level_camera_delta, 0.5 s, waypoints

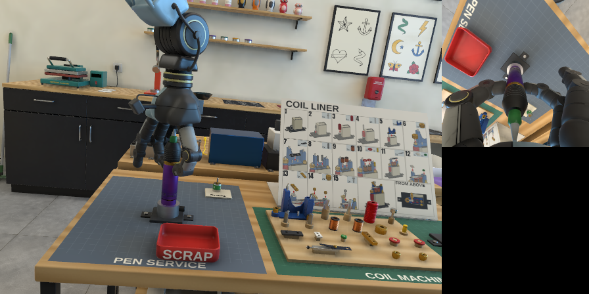R -82 226 712, 0 100 0, -64 0 77, 26, tips 0 -27 158, 30 94 176, 0 23 160, -30 94 177. Base. Camera 334, 2 22 97, 99 -11 0

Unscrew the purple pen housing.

R498498500500394500485t500517491i500500500m500473484r500500500 B500500500
